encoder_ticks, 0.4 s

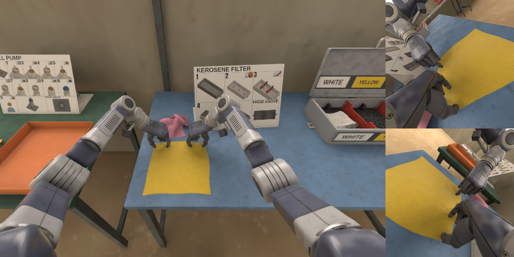R joints -1 60 -23 32 56 -82 -79, 608 -20 15, 0 0 -100, 0 100 0, 26, tips 15 18 124, 15 75 126, 7 43 74, -10 40 66, -21 39 60. L joints 21 64 -58 36 87 -81 -85, 605 142 15, 0 0 -100, 0 100 0, 26, tips 15 -18 125, 15 -75 126, 6 -43 74, -10 -40 66, -21 -40 60. Torso joints 553. Base. Head 0 45. Camera 116 0 616, 70 0 -71, 0 -100 0
2031,2729,1782,2414,2689,1118,1147,26,15,18,124,15,75,126,7,43,74,-10,40,66,-21,39,60,2284,2778,1387,2462,3034,1128,1085,26,15,-18,125,15,-75,126,6,-43,74,-10,-40,66,-21,-40,60,553,0,0,2048,2047,2561

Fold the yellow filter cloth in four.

2028,2731,1783,2404,2689,1124,1142,21,15,23,124,15,69,126,7,43,73,-9,40,66,-21,39,60,2280,2778,1388,2454,3035,1131,1081,20,15,-24,125,15,-70,125,6,-43,75,-10,-40,66,-21,-40,60,553,0,0,2048,2046,2561
